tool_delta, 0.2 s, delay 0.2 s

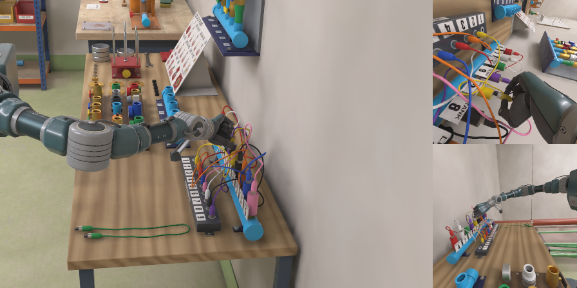R 96 747 1521, 85 51 15, -17 -1 99, 1, tips 17 35 106, 19 57 107, 7 45 62, -11 43 56, -22 42 51. Base. Camera 915, 2 44 90, 100 -5 0

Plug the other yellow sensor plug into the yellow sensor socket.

R492503511500500500499t504525483i506475480m500500500r500500500l501499500 B500500500
